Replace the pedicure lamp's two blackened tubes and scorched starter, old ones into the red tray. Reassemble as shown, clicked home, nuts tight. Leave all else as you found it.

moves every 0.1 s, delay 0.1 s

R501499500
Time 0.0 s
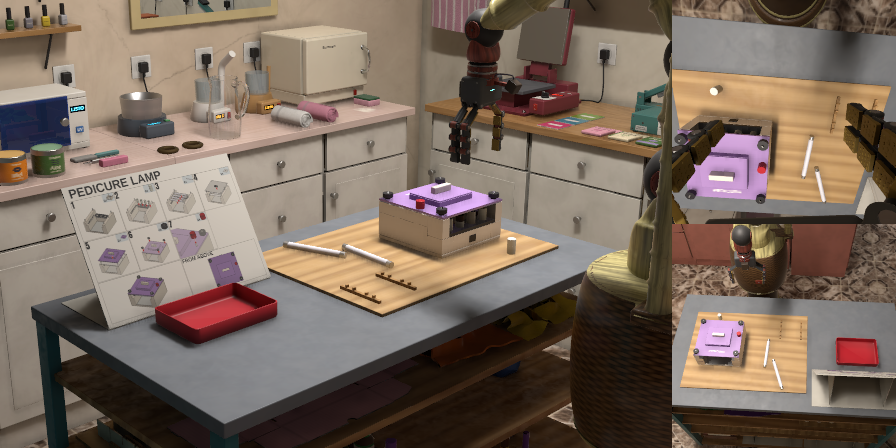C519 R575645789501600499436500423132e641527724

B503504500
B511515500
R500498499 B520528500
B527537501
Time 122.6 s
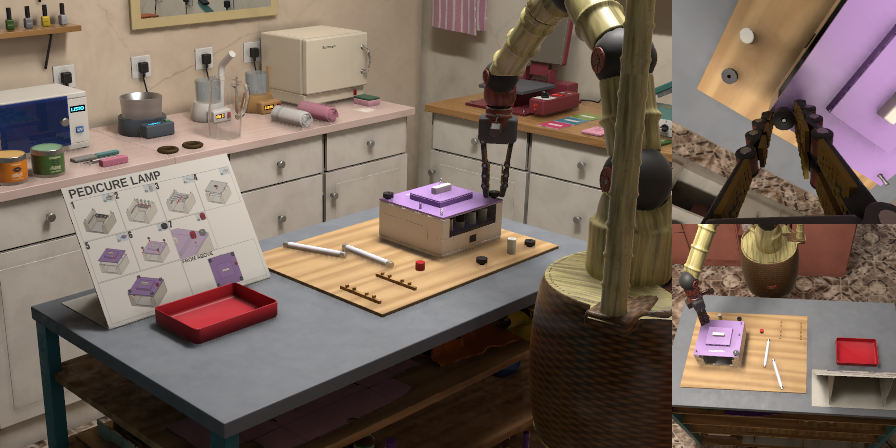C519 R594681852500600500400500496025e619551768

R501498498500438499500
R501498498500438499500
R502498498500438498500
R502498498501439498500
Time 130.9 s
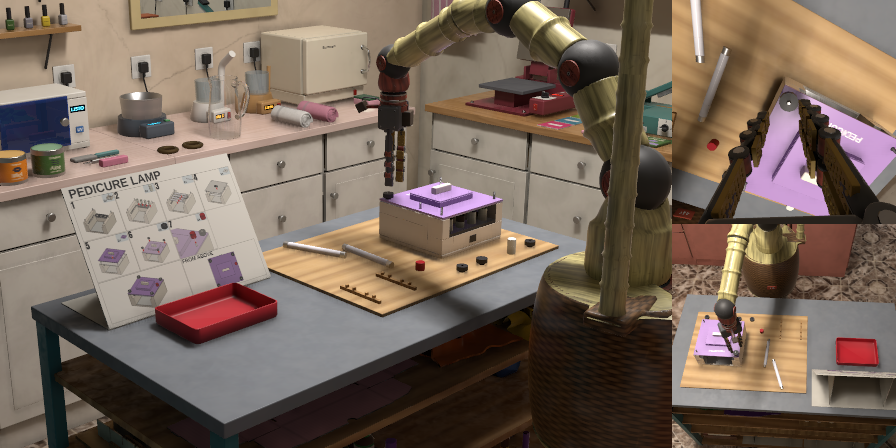C519 R530675851500600499537501593036e587565772

hold
hold
R500498499501500500500
R500500499
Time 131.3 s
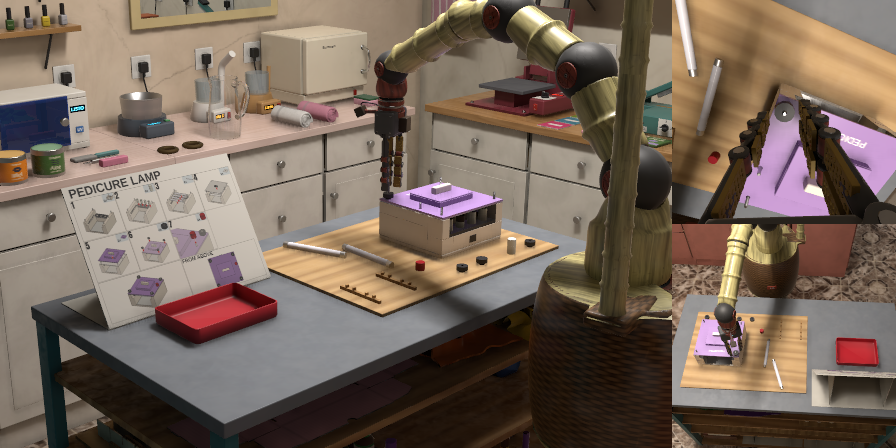C519 R530676851500600500540501592036e587566772

hold
R501502499
R501506499
R502511499
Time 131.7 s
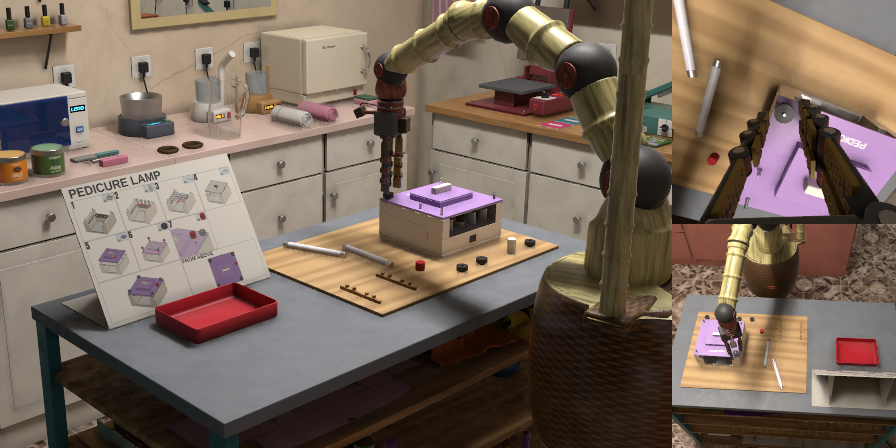C519 R530678852500600500540500592036e587566773

R501512499
R501509499
hold
hold
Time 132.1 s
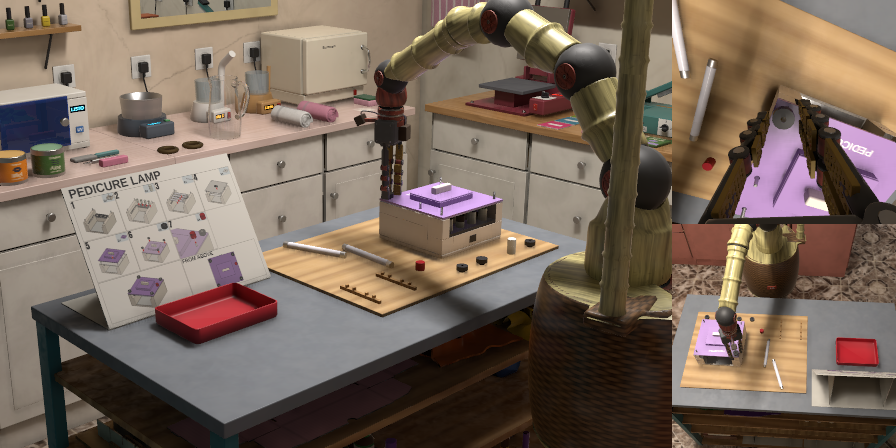C519 R530682852500600500540500592036e586568774

hold
R501498499500500500483
hold
hold
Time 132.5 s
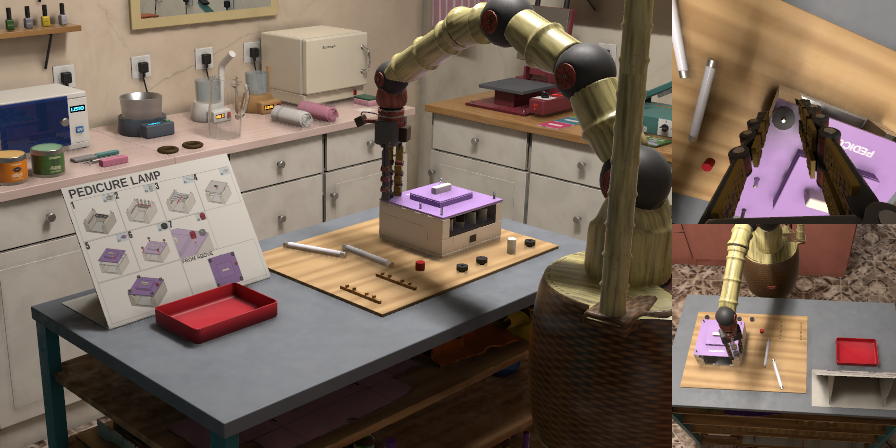C519 R530682852500600500540500592036e586568774

hold
hold
hold
hold
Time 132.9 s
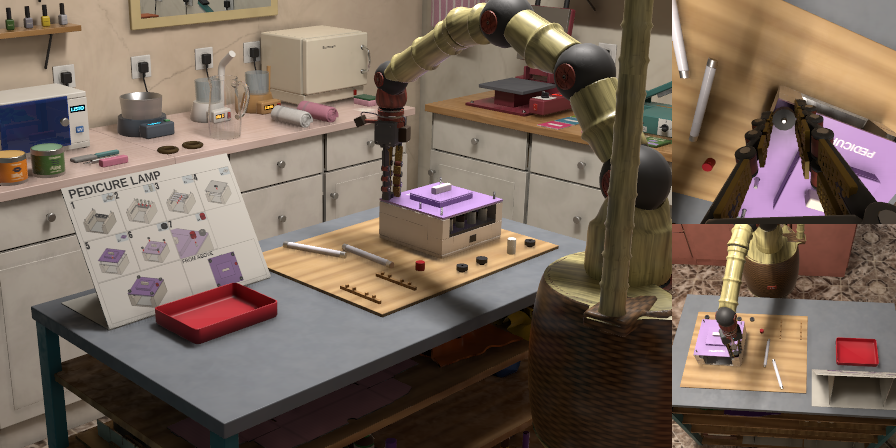C519 R530683852500600500540500592026e586568774

hold
R501498499500500500504
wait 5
R501497499501488500500
R501497499501474500500
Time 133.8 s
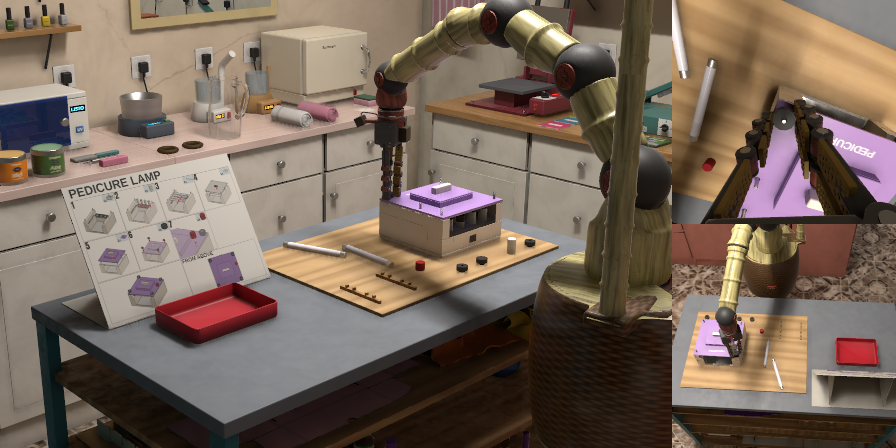C519 R530683852500600500540500592025e586568774

R501497499501457500500
R501497499500446500500
R501497499500440499500
R501497499501439499500
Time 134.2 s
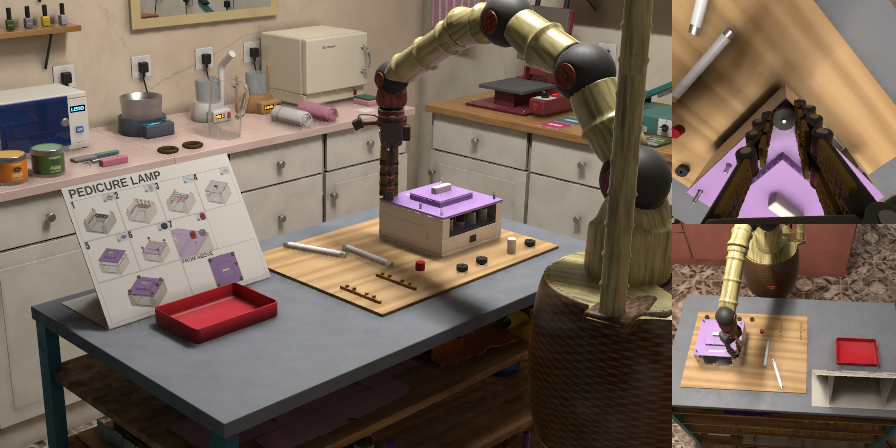C519 R530682852500600500477500597025e587568774

R501497498501438500500
R501497498500438500500
R501497498500438500500
R501497497500438499500
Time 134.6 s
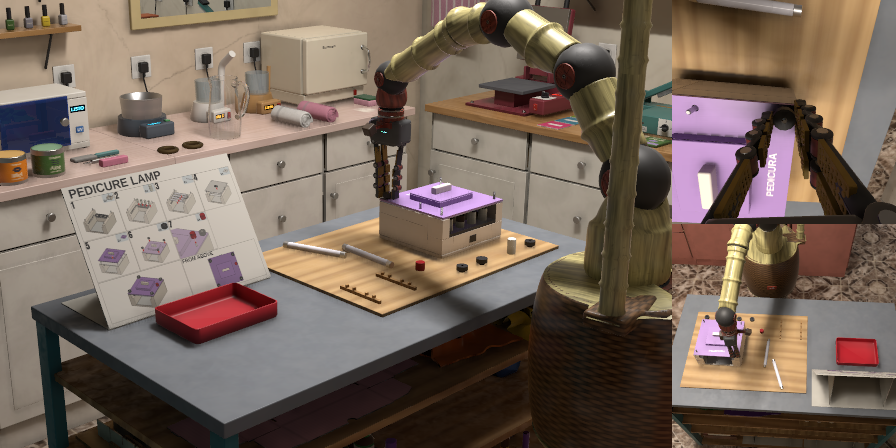C519 R530682852500600500416500555025e587568773

R502497497501438499500
R502497497501439499500
R502497497500439499500
R502497497500438498500
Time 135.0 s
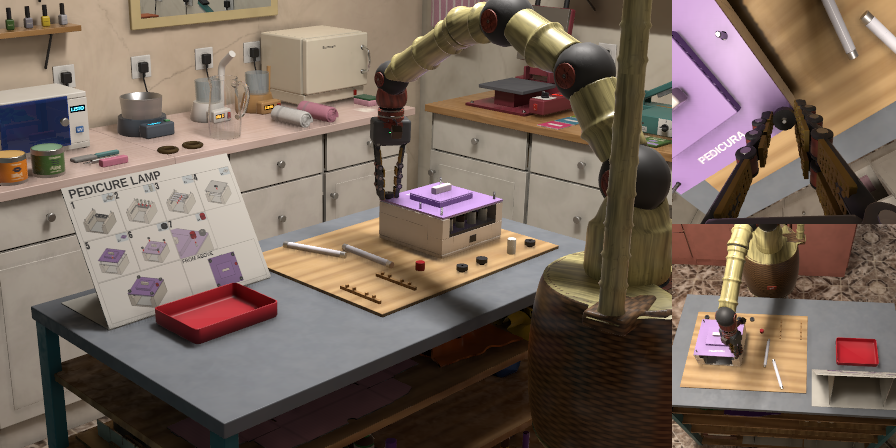C519 R530682852499600501404499472025e587567773

R503497497500438498500
R503497497501438498500
R503497497501438498500
R503497498501438498500
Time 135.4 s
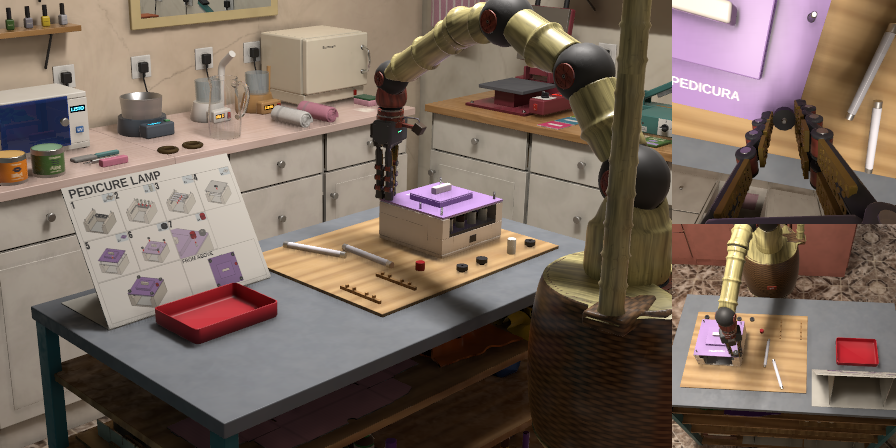C519 R529682852499600500459499409025e587568773

R503497498500439498500
R503497498501439499500
R503497498501438499500
R503497499501438499500
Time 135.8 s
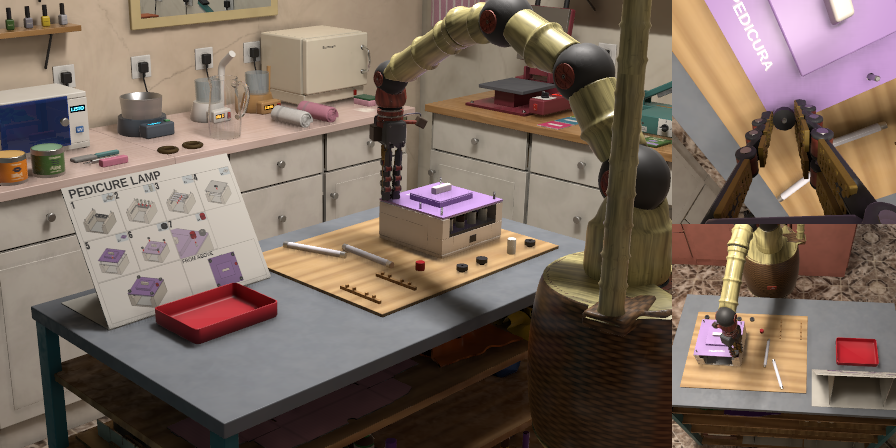C519 R529682852499600500543500410025e587568773

R503497499501438499500
R503497499501441499500
R503497499501451499500
R503498500501463499510
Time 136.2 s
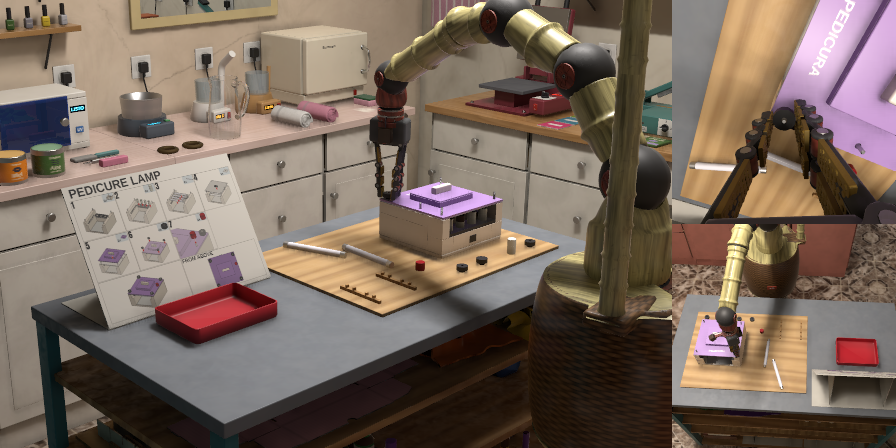C519 R529682851499600500597501474025e587568773

R503498500501480499500
R503498500501492499500
hold
hold
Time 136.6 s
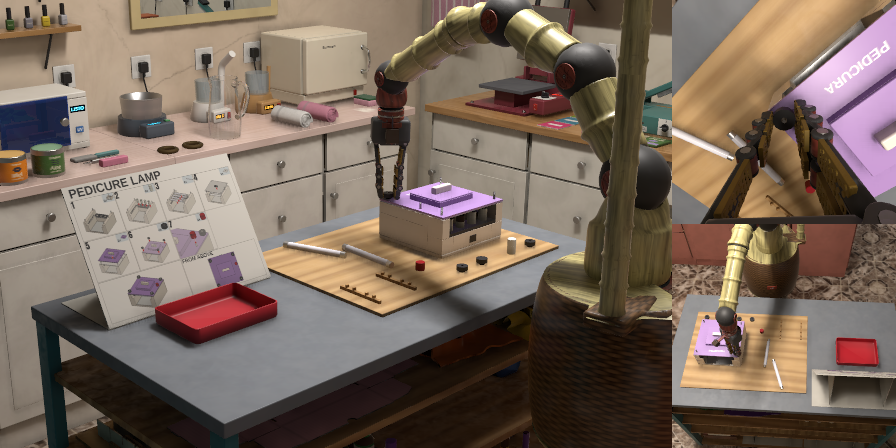C519 R530682851499600500600501508025e587568773

R501498499
hold
hold
hold
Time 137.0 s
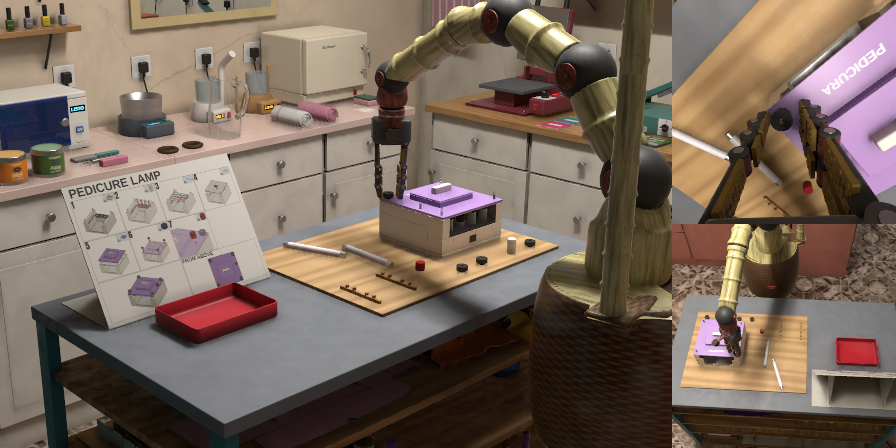C519 R530682852500600500600500508035e587568773

hold
R501498499
hold
R501498499500507500500
R500498499500518500500
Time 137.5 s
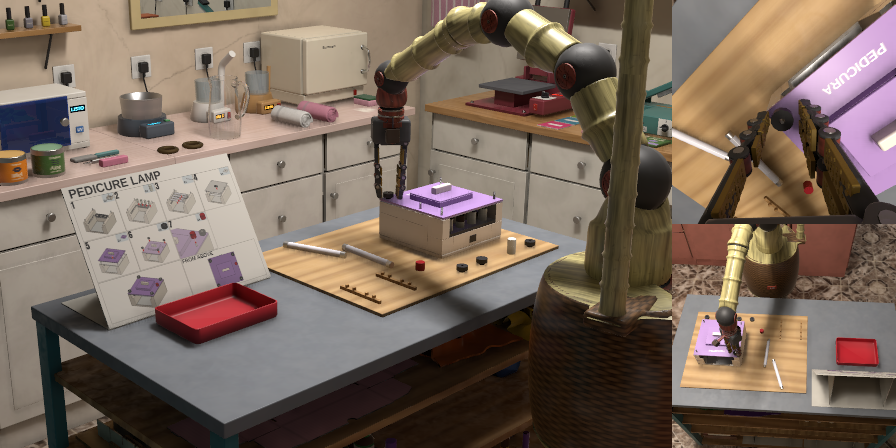C519 R530682852500600500600500508035e586568773

R500498499500534500500
R500498498500549501500
R501498498500558501500
R501498498500561501500
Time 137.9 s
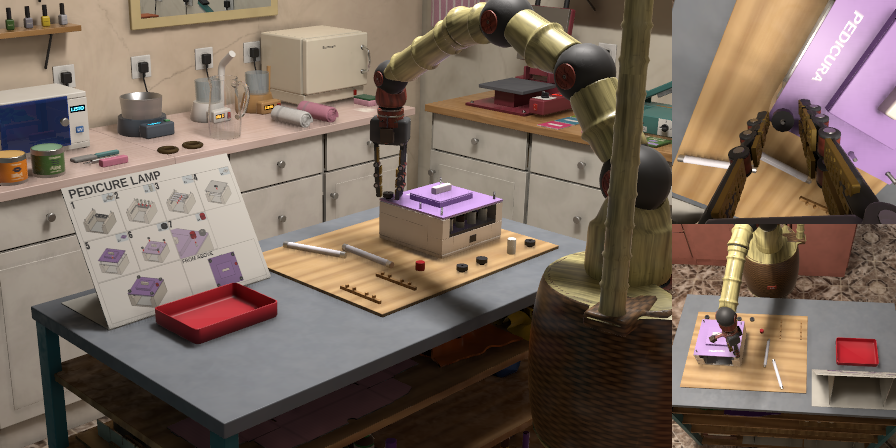C519 R530682852500600500594500466035e586568773

R501498499499561500500
R500498499499561500500
R500499499500562501500
R500499499500562501500
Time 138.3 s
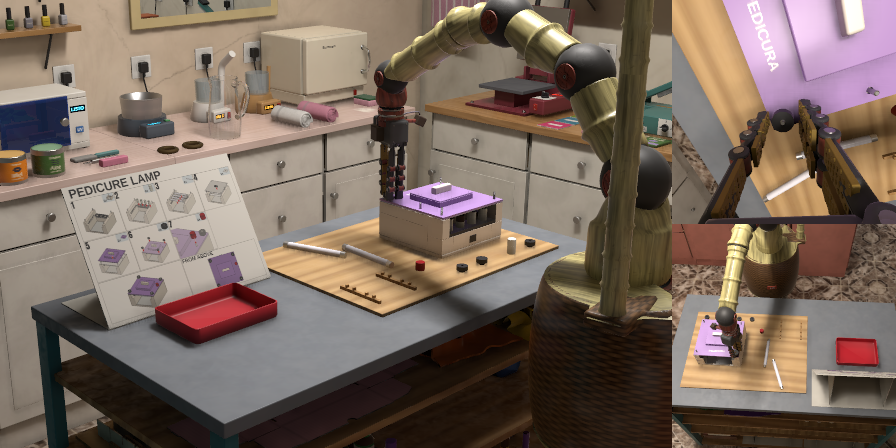C519 R530682852500600500535499406035e586568774

R501498498500562500500
R501497499500561500500
R501498499500561501500
R501498499500561501500
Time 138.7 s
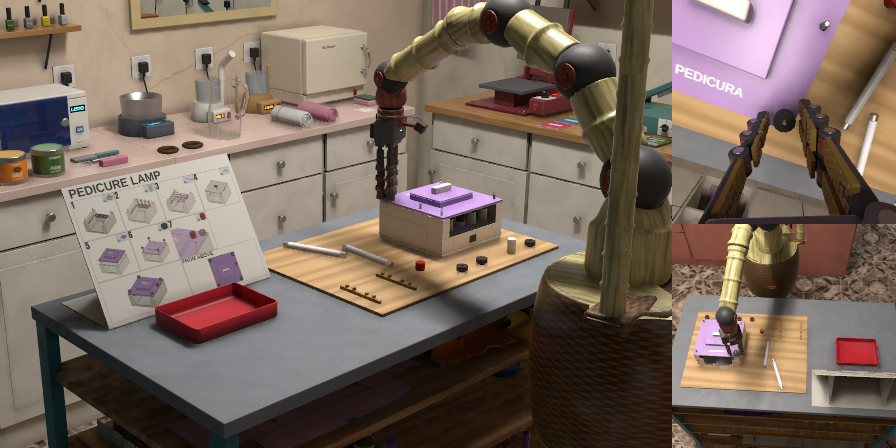C519 R530682852500600500451500413035e586568773

R501498498499562501500
R500498498499562501500
R501498499500562500500
R501498499500561500500
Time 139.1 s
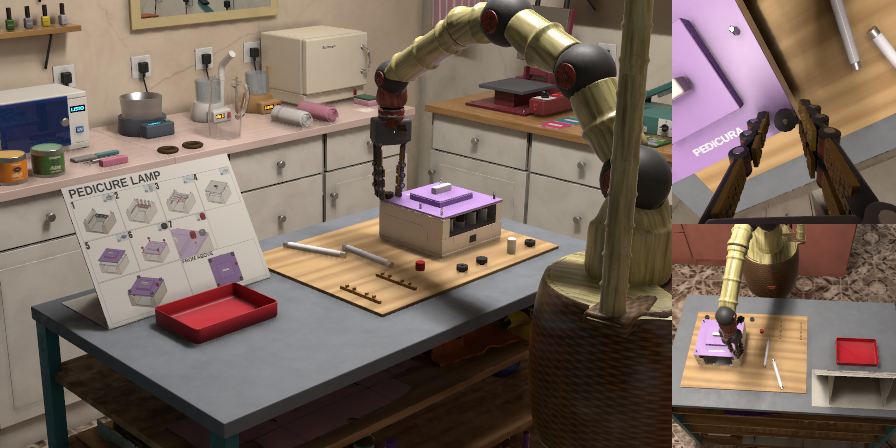C519 R530682852500600500402500481035e587568773

R500498498500561501500
R500499498500562501500
R501498499500562501500
R501498499499561501500
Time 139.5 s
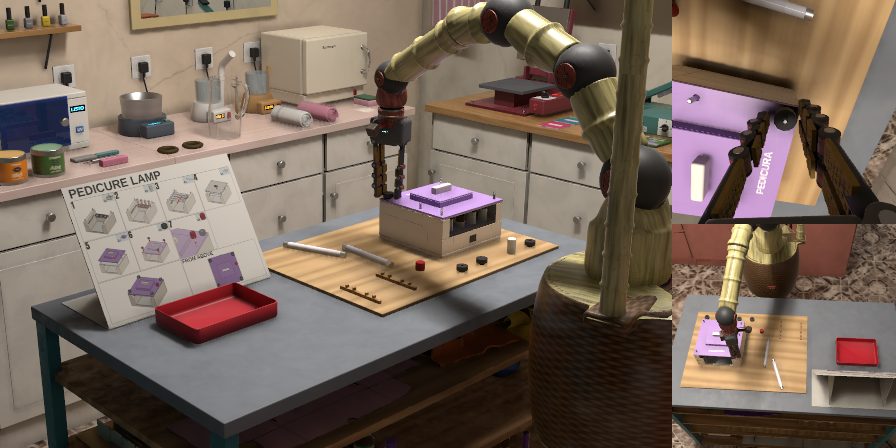C519 R530682852500600500422500562035e587568773

R501498499499561501500
R500498499500562500500
R500498499500555500500
R500498498500543500500
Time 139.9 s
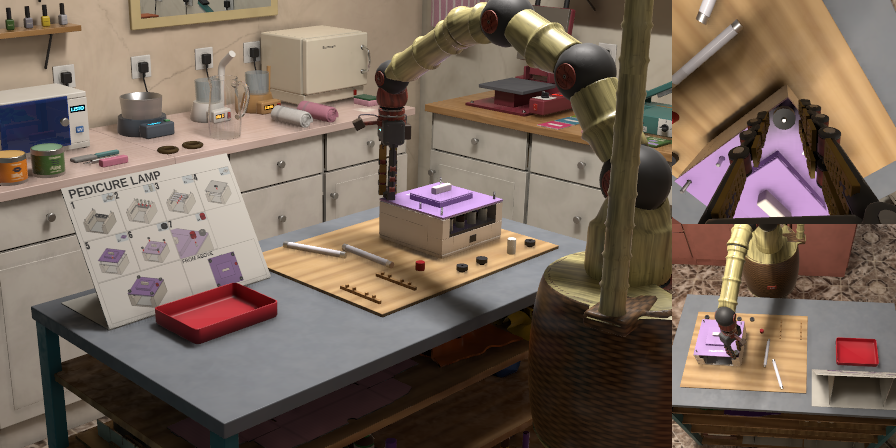C519 R530682852500600500507500600035e586568773

R501498498500528500483
R501498498500513500500
hold
hold
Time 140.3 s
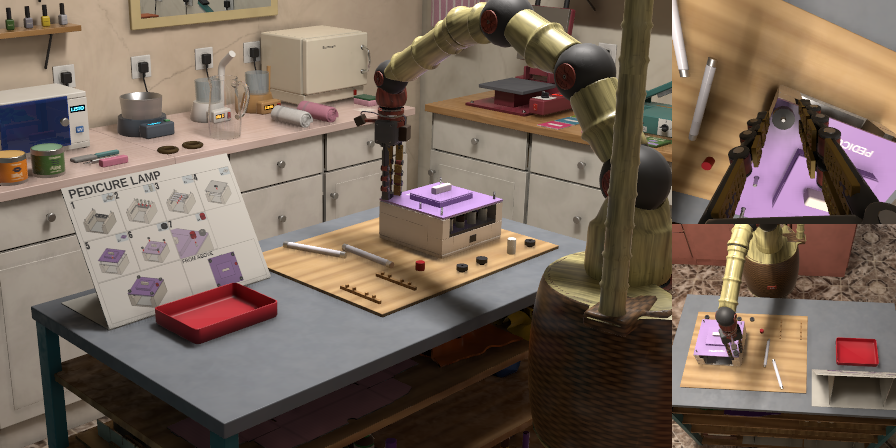C519 R530682852500600500540500592035e586568773

hold
hold
hold
hold
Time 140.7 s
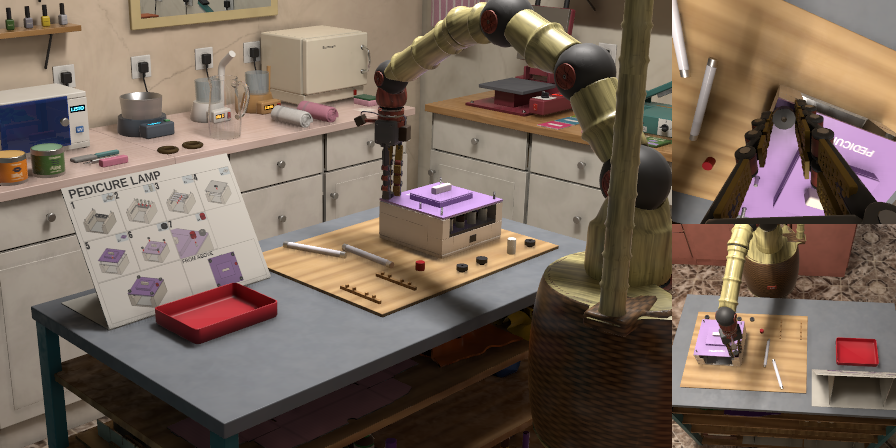C519 R530682851500600500540500592026e586568773

hold
hold
R500498499501494500500
R500498499501482500500
